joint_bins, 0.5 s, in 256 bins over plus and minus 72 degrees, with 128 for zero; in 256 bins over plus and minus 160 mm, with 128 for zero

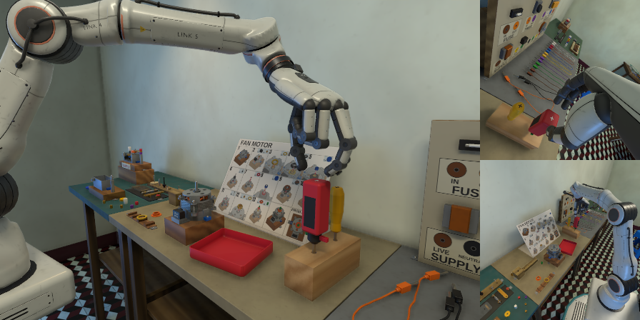R joints 45 23 73 -58 79 46, 464 -552 261, -1 -2 -100, -24 -97 2, 51, tips 22 30 177, 34 103 178, 8 102 178, -14 57 94, -31 55 84. Torso joints 399. Base. Camera -80 -742 366, 81 56 -17, 57 -82 -1

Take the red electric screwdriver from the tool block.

128 128 136 129 120 136 94 128 128 128 128 128 128 128 128 128 128 128 128 128 128 128 128 128 128 128
